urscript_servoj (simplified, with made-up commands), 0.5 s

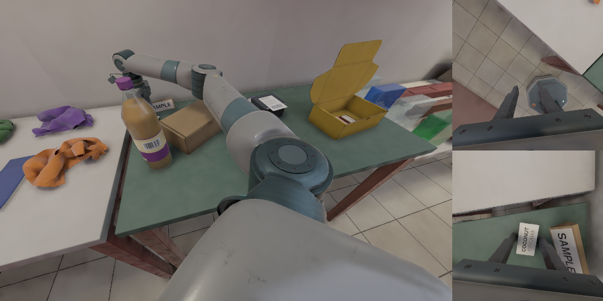R joints 86 46 -79 57 83 -95 -14, 732 -493 13, 0 0 -100, 43 -91 0, 64. L joints 111 46 -88 126 111 -95 81, 458 199 158, 0 1 -100, 0 -100 -1, 49. Torso joints 590. Base. Head -63 46. Camera 92 -73 472, 31 -62 -72, -89 -45 0
right: servoj([1.5065, 0.7988, -1.3813, 0.9975, 1.4567, -1.6625, -0.2503])
right: rq_move(127)
left: servoj([1.9325, 0.7996, -1.5349, 2.1923, 1.9451, -1.6648, 1.4099])
left: rq_move(157)
set_torso([0.590])
set_base([0.000, 0.000, 0.0000])
set_head([-1.0994, 0.8000])

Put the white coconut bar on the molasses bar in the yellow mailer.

right: servoj([1.5072, 0.7974, -1.3820, 0.9962, 1.4542, -1.6624, -0.2498])
right: rq_move(139)
set_base([0.000, 0.000, 0.0002])
